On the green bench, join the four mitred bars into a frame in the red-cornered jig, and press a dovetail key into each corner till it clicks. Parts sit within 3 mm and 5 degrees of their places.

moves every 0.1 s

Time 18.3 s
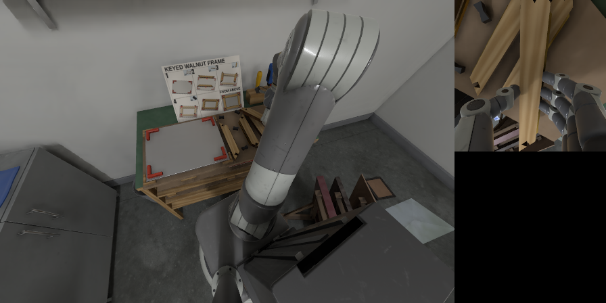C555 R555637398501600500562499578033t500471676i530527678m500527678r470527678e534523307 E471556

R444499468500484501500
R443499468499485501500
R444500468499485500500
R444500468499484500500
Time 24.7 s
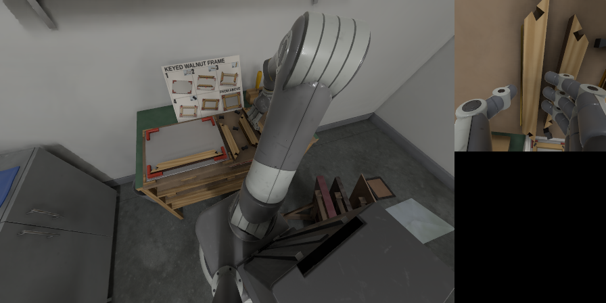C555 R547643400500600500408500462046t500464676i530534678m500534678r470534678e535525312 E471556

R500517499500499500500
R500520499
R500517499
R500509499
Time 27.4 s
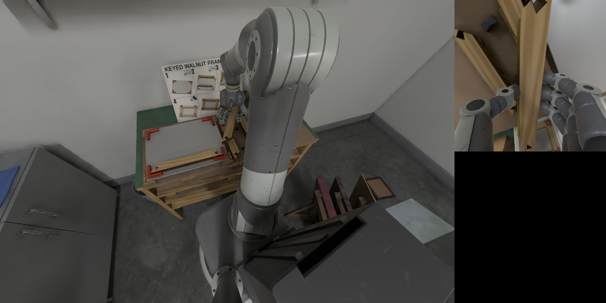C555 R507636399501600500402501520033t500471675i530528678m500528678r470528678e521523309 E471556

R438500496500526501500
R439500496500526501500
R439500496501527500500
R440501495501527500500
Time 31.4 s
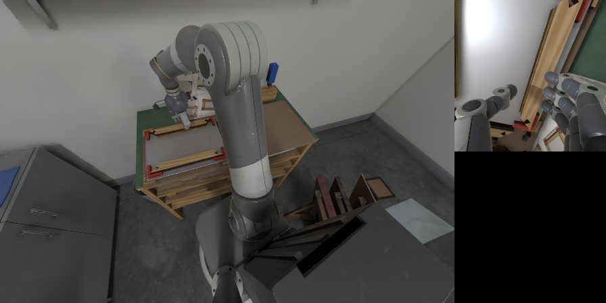C555 R448637393500600501444499583047t500464676i530533678m500534679r470533678e502528319 E471556

R551499485499468500500
R552501484500468499500
R551501484500468499500
R551500485499467499500
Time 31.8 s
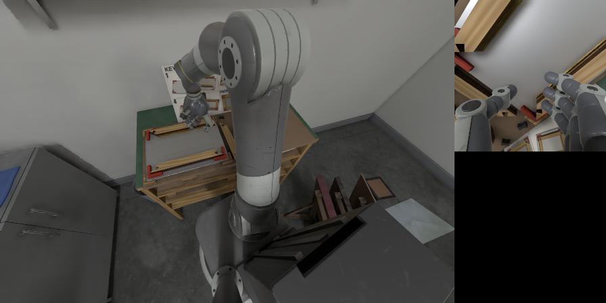C555 R470637386500600501412499547047t500464676i530533678m500534679r470533678e513522307 E471556

R551500485499467499500
R551500484499467499500
R551500484499468499500
R550502485500468499500
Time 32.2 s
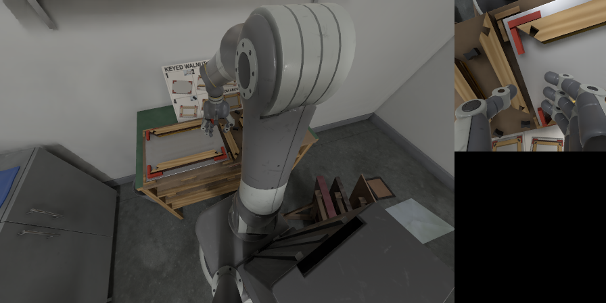C555 R492636379500600500400500499047t500464676i530533678m500534679r470533678e518519295 E471556

R545506487500471500500
R538511488499476499500
R524515493499485499500
R511516496500493499500
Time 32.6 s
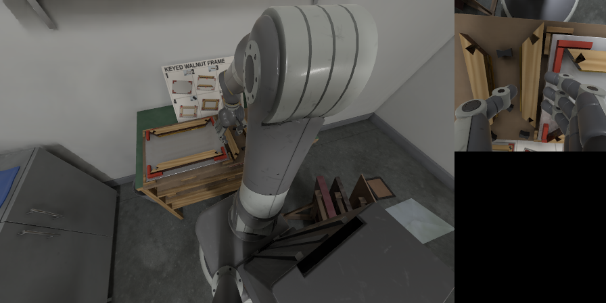C555 R505641376500600500405500469047t500464676i530533678m500534679r470533678e519518291 E471556

R504510498
hold
R501500499500500500500
hold
hold
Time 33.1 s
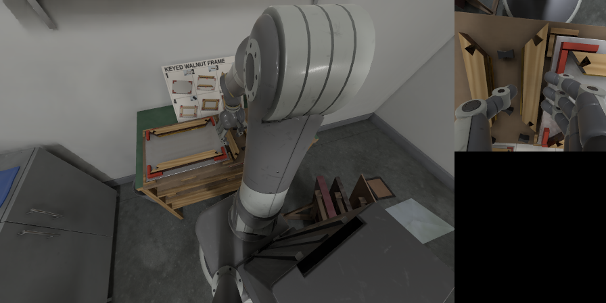C555 R506643375500600500405500468047t500464676i530533678m500534679r470533678e520518292 E471556

R499507500
R498513501
R499515501
R501514501
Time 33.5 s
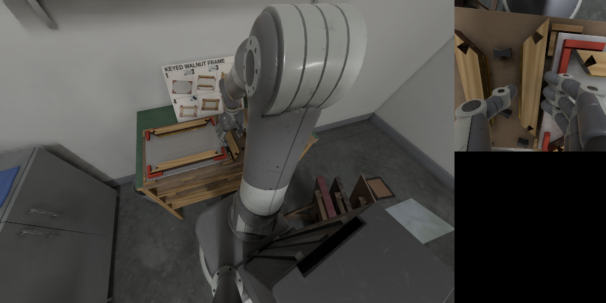C555 R505647376500600500405500468047t500464676i530533678m500534679r470533678e520519295 E471556

R502510500
R503505500
R504503500
R504504500
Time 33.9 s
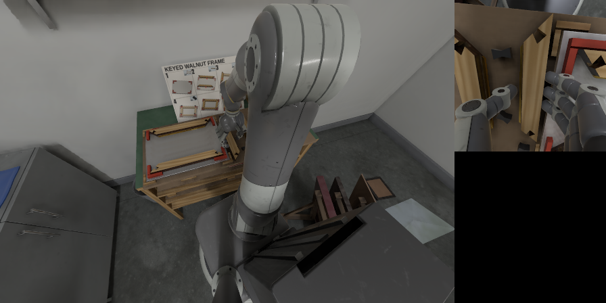C555 R506650377500600500405500468047t500464676i530534678m500534678r470533678e521519298 E471556

hold
hold
R501501499
Ri500500501
Rt500504500i500497501m500495500r500495500
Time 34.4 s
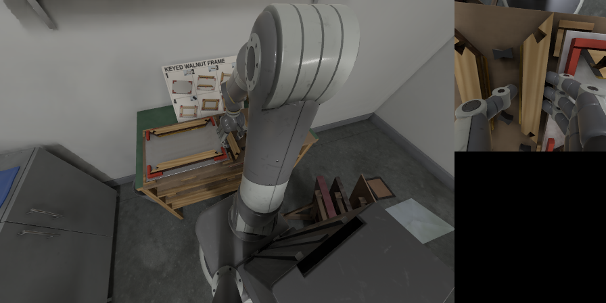C555 R507651377500600500405500468047t500464676i530534678m500534679r470533678e521519298 E471556

Rt500505500i500501500m500494500
Rt500505500i500501500m500494500r500499500
Rt500505500m500494499
Rt500505500i500501500m500499500r500502500
Rt500505500
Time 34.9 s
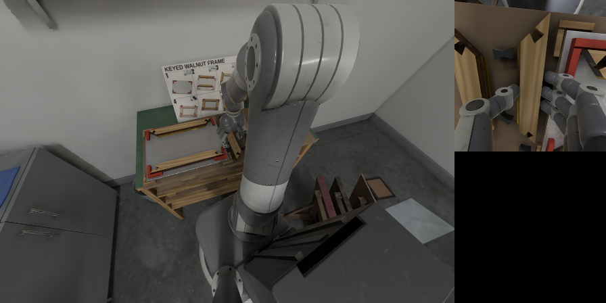C555 R507651377500600500405500468036t500470676i530533678m500529679r470532678e521519298 E471556

R500500499500501500500t500502499i500498499m500497499r500497499
Rt500506498i500496499m500494498r500495499
Rt500509497i500494499m500491498r500493499
Rt500510497i500495499m500491498r500494499
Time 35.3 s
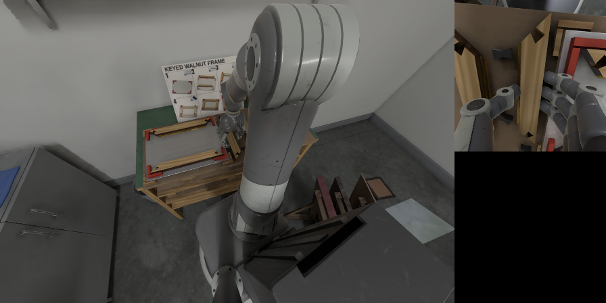C555 R507651377500600500405500469034t500471675i530530677m500529678r470529678e521519298 E471556

R501499499t500511497i500495500m500491498r500494499
R501491499m500491498
R500480499
R492471497i500496499
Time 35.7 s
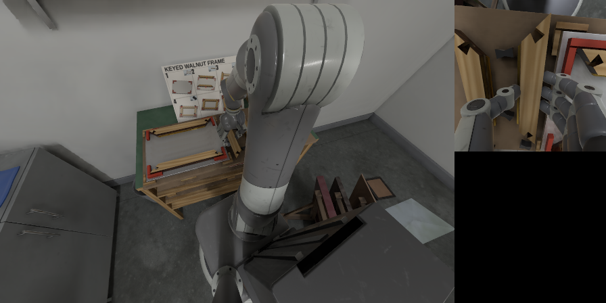C555 R507646377500600500405500469033t500472676i530529678m500528679r470528678e520519295 E471556

R481468495
R464478491
R450490489
R443497488
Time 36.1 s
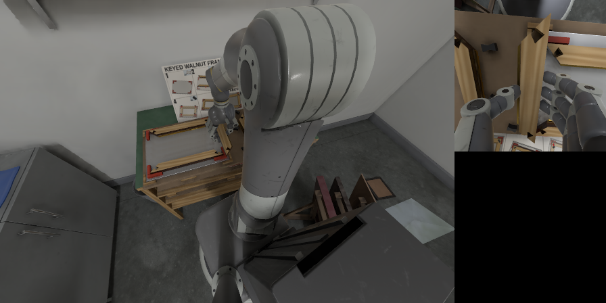C555 R495637375500600500405500469033t500472676i530529678m500528679r470528678e518518289 E471556

R441499487
R441500487500501501500
R441501487
R441501487
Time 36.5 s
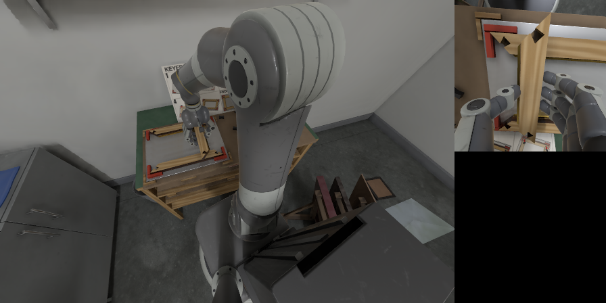C555 R469636370501600500405501470033t500472676i530529678m500528679r470528678e514519294 E471556

R441501486
R441500486
R441500487e480513536
R442500487500501501500
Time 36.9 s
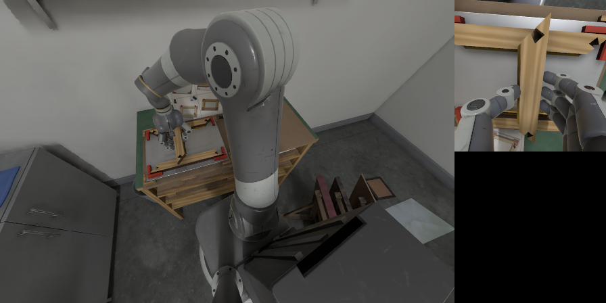C555 R439636364501600500405501470033t500472676i530529678m500528679r470528678e507522305 E471556

R443501488
R448503488
R456506490
R470509493
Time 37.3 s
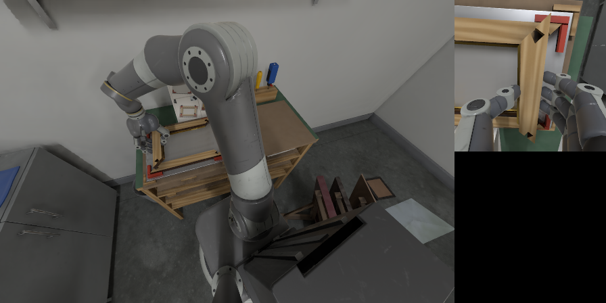C555 R416638359501600499404501471033t500472676i530529678m500528679r470528678e497528315 E471556

R483510495
R494506498
R500502499
hold
